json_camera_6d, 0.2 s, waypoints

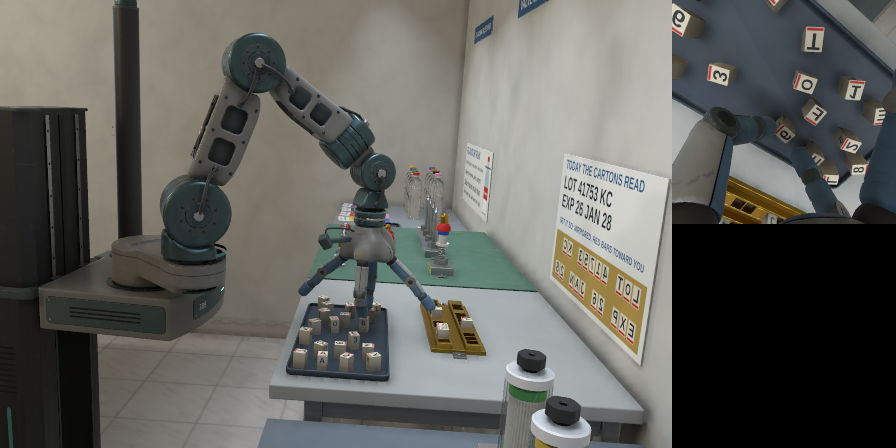R 57 158 1180, -5 98 19, 24 -17 96, 27, tips 0 -23 157, 124 0 138, 0 23 157, -124 0 138. Base. Camera 437, 5 -98 -19
{"arm": {"position": [0.057, 0.158, 1.180], "rotation": [-0.970, -0.091, 0.225, 0.238, -0.173, 0.956], "gripper": 0.027, "thumb": [0.000, -0.023, 0.157], "index": [0.124, 0.000, 0.138], "middle": [0.000, 0.023, 0.157], "ring": [-0.124, 0.000, 0.138]}, "base": [0.000, 0.000, 0.000]}

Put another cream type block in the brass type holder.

{"arm": {"position": [0.056, 0.166, 1.181], "rotation": [-0.970, -0.092, 0.225, 0.238, -0.173, 0.956], "gripper": 0.027, "thumb": [0.000, -0.023, 0.157], "index": [0.123, 0.000, 0.138], "middle": [0.000, 0.023, 0.157], "ring": [-0.123, 0.000, 0.138]}, "base": [0.000, 0.000, 0.000]}
